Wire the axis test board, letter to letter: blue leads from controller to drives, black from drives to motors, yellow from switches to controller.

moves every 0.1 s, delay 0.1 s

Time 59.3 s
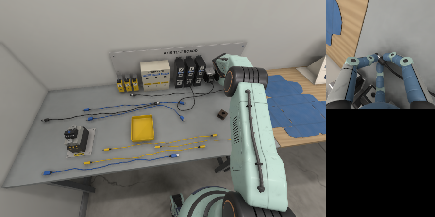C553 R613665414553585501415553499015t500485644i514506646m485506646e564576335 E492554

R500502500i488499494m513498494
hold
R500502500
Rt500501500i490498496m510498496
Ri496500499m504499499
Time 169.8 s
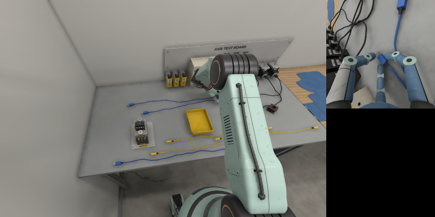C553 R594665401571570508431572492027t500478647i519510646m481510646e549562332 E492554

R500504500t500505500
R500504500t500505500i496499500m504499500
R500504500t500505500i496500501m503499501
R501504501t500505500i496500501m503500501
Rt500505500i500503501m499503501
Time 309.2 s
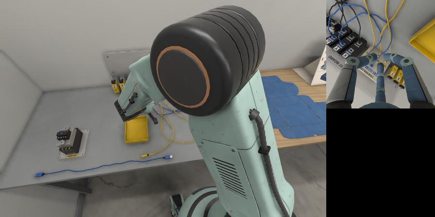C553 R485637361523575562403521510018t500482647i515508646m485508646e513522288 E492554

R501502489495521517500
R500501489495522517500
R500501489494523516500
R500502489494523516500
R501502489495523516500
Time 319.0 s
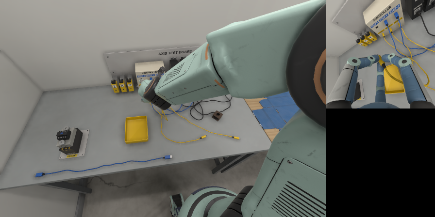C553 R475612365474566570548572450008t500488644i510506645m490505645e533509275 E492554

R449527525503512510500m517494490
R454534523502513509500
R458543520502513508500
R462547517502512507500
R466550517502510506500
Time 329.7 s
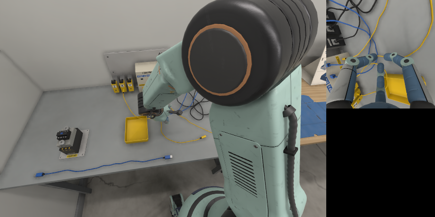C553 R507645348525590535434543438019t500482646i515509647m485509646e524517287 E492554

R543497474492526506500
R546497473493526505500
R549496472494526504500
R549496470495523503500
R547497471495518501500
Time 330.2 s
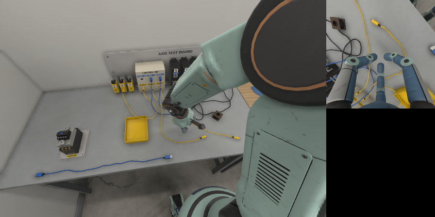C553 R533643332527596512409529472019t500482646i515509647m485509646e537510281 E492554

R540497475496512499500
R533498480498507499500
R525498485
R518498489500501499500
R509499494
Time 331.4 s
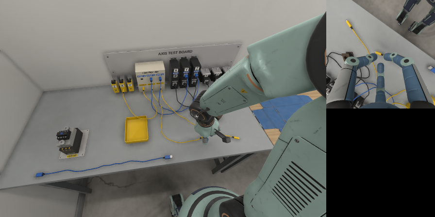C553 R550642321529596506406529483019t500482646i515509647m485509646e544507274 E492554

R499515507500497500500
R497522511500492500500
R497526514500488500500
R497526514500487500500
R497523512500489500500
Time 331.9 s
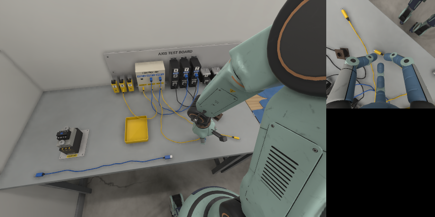C553 R549652326528596509409530470019t500482646i515509647m485509646e541513288 E492554

R498518508500493500500
R499512505
R499505503501499501500
hold
R500500500
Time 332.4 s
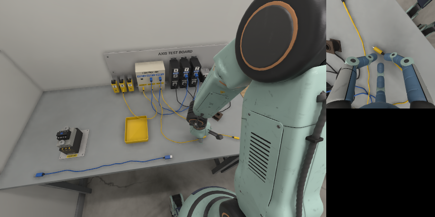C553 R548659329527596512412529462019t500482646i515509647m485509646e539517294 E492554

hold
hold
hold
hold
R504504500
R508508501
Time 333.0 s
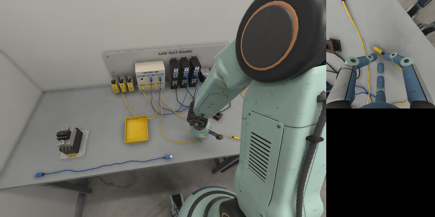C553 R549660330527596512412529462019t500482646i515509647m485509646e539517295 E492554

R509510502499500499500
R508511502
R505511502
R503509502
R502507501
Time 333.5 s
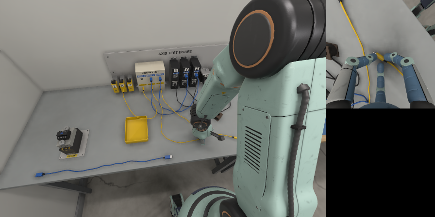C553 R552666330527596511412530462019t500482646i515509647m485509646e540522301 E492554

R501505500
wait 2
Rt500500501
Ri501501500
hold
R501503501
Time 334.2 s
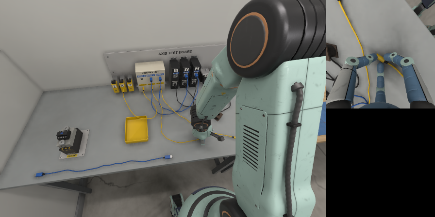C553 R553666331528595511412530462018t500483646i515508646m485508646e540522301 E492554

R503502501t500499501
R503502501m499501501
R503503502
R503502502
R503502501i496498501m503498501
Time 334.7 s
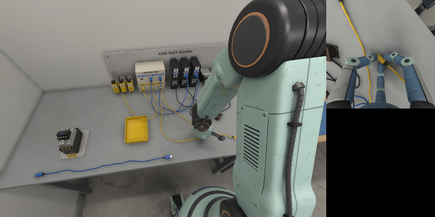C553 R554666331528595511412530462018t500483646i515509646m486509646e541522302 E492554

hold
R502502500i496498500m504498500
R503502501i501501500m505498500
Rt500504499i496498498m504498498
R502502501t500507497i492495496m507496496
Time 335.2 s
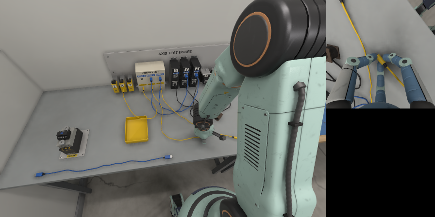C553 R555666332527596511412530462014t500482647i513507647m489506647e541522302 E492554

Rt500509496i489494494m508495494
Rt500507497m508495495
hold
hold
R500499500
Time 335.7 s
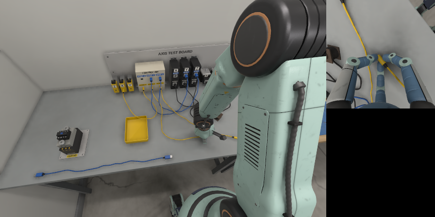C553 R555666332528595511412530462011t500485646i512507646m490506646e541522302 E492554

R500496500
R500494499
R500490499m509497495
R500487500t500503499m510499496
R500485500t500502499i490496495
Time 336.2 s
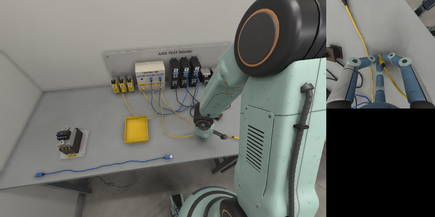C553 R555662332527595511412530462008t500488645i512505646m489504645e542519298 E492554

R500485500
R500486500i490497495m510499495
R500490500m511499495
R500495500
Ri490498496
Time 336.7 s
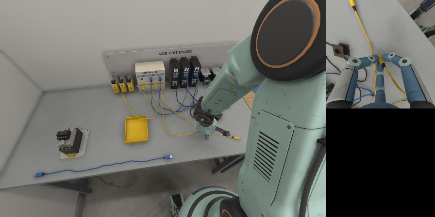C553 R555656332527596511412530462008t500488645i512505646m490505646e543515292 E492554

hold
Rt500501499i489497495m511499495
Rt500501500
R499499500i486496493m512499494
R492493504t500506497i481493490m517496491
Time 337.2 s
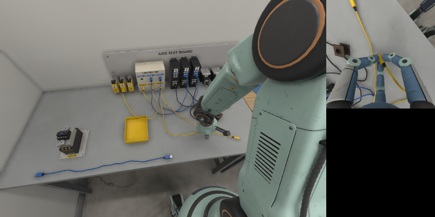C553 R555656332527596511412530462009t500488645i512506646m490505646e543515292 E492554

R484485509t500508496i480493488m519496489
R473477514501498499500
R462471519501495498500t500506497i480493488
R455472523502490495500i481494489
R450476525504484493500m519496489
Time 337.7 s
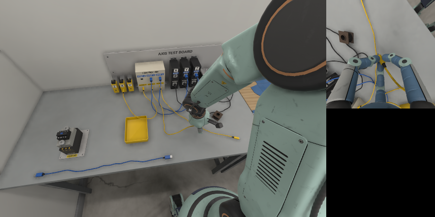C553 R541644339529595514415533458007t500489644i511506646m490505645e538512285 E492554

R447481526506480491500t500505498
R446486527508477490500m520496489
R445492527510475490500
R446496526511475491500
R447499526511475493500t500504498i480494489
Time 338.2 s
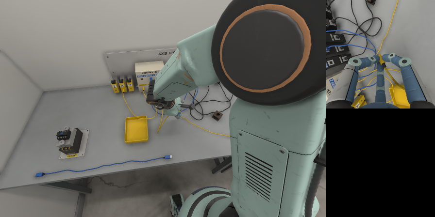C553 R512636354535585540446553435007t500489644i511506646m490505645e524516286 E492554

R446501527512474494500
R446503527513474495500m519497489
R447505527514475496500
R447509527514474497500m520497489
R449514526514474499500
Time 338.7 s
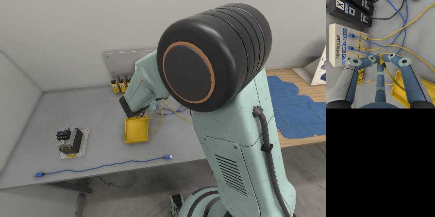C553 R482637369518568571485573433007t500489644i511506646m490505645e510526291 E492554

R451521526513476500500t500503498
R453529525512478501500i479494488
R458534528510482501500
R465535531507487502500t500503499i479495488
R475530534504492502500
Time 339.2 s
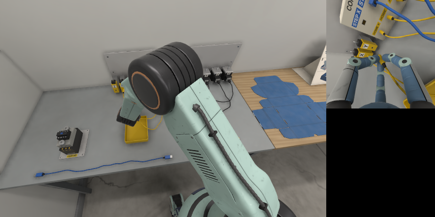C553 R456650384488551585509586450007t500489644i511506646m491505645e497546303 E492554

R485523535
R494513530
R498508522
R501505514t500502499
R501502505
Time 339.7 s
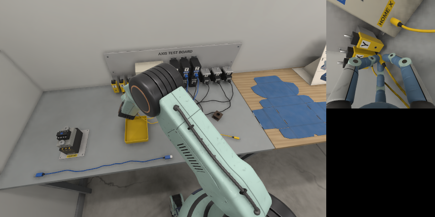C553 R448658400483549586510587452007t500489645i511506646m490505645e496558310 E492554

hold
Rt500509495i482490489m516491490
hold
hold
hold
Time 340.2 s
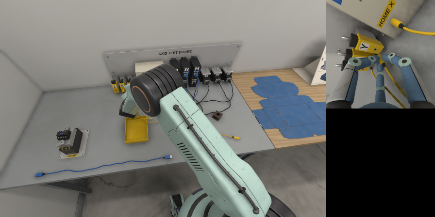C553 R449658400483549586510587452007t500489644i511505646m490504645e496558310 E492554

R500499504501501500500
R500499508501503499500
R499499507
R499499505
R499499505
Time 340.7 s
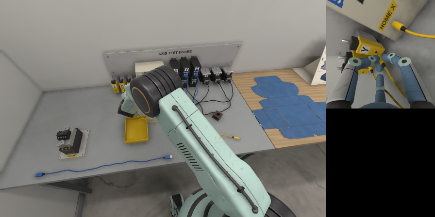C553 R448658403486548586510587453007t500489644i511505646m490504645e495559310 E492554

R500500504
R500500503
R499500503
R499500504
R500500504
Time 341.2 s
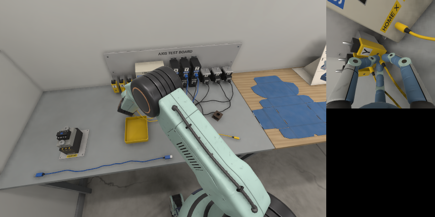C553 R448658405486548586510588453007t500489644i511505646m490504645e495560311 E492554

hold
hold
R500501502503501501500t500510495i481490488m518491489
R499501502504502501500i480490487m519491488
R499501503
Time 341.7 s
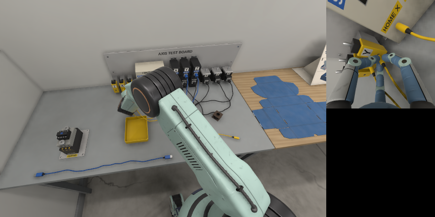C553 R448658405486546588509589455006t500490644i511505646m490504645e494562311 E492554

R499500504
R500500505501500500500
R500500506
hold
Ri481489488
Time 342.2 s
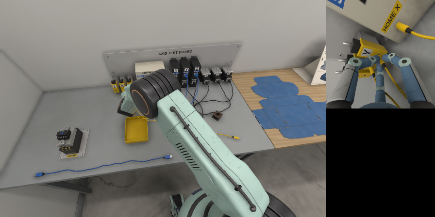C553 R448658406487545588508589456006t500490644i511506646m490504645e494562312 E492554

R500500504t500505497i486493492m513494492
R500500503t500497501i497499498m502500498
R500500502t500491503i504503501m495505501
R500500501t500491503i505504501m494506502
R500500500t500492502i505504501m494506502
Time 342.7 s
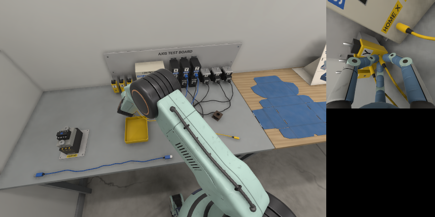C553 R448658406487545588508589456016t500483646i514508646m487507646e494562311 E492554

R500501498t500497500i503502500m495504501
R500500498t500499500m496503501
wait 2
Rm499500500
R500500500m500500499
Rm501499499
hold
R501501496498501500500
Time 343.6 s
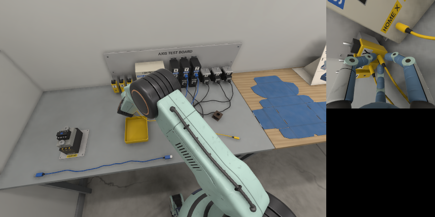C553 R448658405487545588508589456024t500481646i517510646m482511646e494562311 E492554

R502501493497501500500t500505500i496498500m503498500
R502501492496501500500m504498500
R501502492496501500500t500505500i496498500
Rt500505500i496497500m504498500
R500500498499500500500t500503500i496497500m504498500
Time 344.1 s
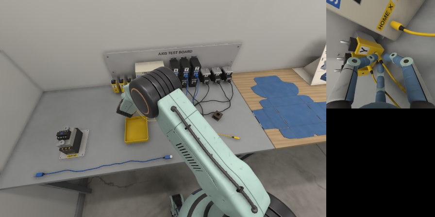C553 R449659402488550586507587451015t500485647i513508646m486508646e494560310 E492554

Rt500499500i496497500m504498500
R501500500i496497500m504497500
Ri496498500m504497500
Ri495498500m500499500
R500500502500499500500t500507497i493497496m507497496
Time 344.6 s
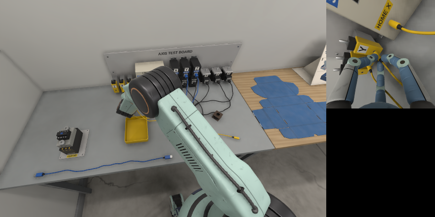C553 R449659402488550586507586450009t500485647i509505647m490506647e495559310 E492554

R499500504t500516493i483490488m518490489
R499500505t500522488i475486479m526486480
R499500506t500522487i473484477m529484477
R499500507
R499500508m528484478
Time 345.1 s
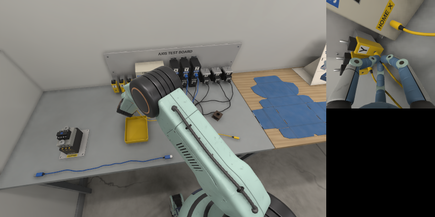C553 R449659403487550585508586450003t500491645i506505646m490506646e495560311 E492554

R499501509
R499501511
R498501512
R498501513
hold
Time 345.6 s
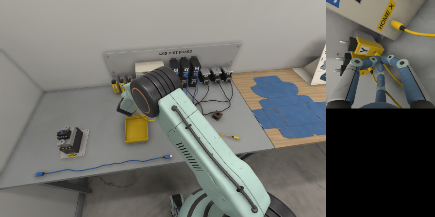C553 R448659404487551585508586450003t500493644i506507646m490507646e495560312 E492554

hold
R499500513498500500500t500520487i470479473m532480473
R499500513495500499500t500522484i468478468m535478468
R500500513494499499500t500523484i467477467m535478467
R500500513495499500500
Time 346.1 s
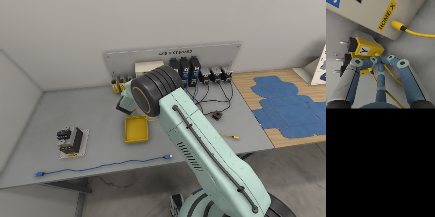C553 R448658404487555582509583446003t500493643i506508646m490508646e496558312 E492554

R499501514497499500500
hold
R498504512
R498504513
hold
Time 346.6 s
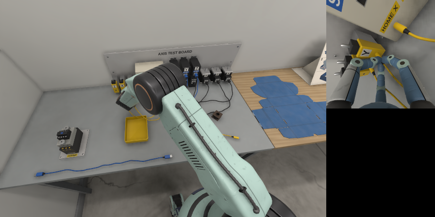C553 R448657406486558580510581443002t500495642i506507646m490507646e497558312 E492554

hold
R499505509t500518488i470479472m533479471
R499505506t500506496i485487487m519487486
R500504503t500491502i504499498m500499497
R500504501t500486504i511504501m492503500
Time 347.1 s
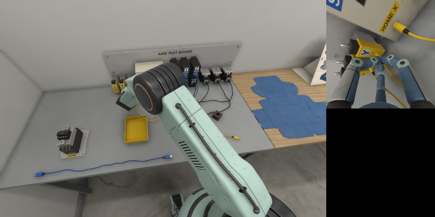C553 R448658404486558580510581443004t500492643i507506645m490506646e497557311 E492554

R500503499t500485504i513505502m491505501
R501502496t500487504i512505503m491505502
R501499494t500496501i504502501m496502501
R501496493t500501500m500500501
R503491489t500503499m501499500
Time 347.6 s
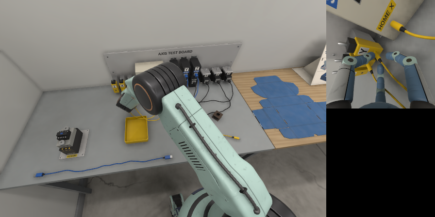C553 R449658402486558580510581443029t500477647i519511647m481511647e497556310 E492554

R507486483499500499500
R519483475498498496500
R532483470496495491500
R541486471495490485500
R545491475495485481500t500501500i499499500m501500500
